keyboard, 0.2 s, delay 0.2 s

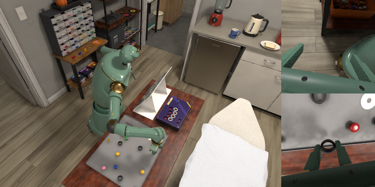R 129 1144 590, 0 100 -1, 40 1 92, 33. L -69 1372 1570, 45 77 -45, -71 0 -70, 110. Base. Camera 1930, 2 71 71, 100 -3 0

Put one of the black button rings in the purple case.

R> d1 r2 w3 x10
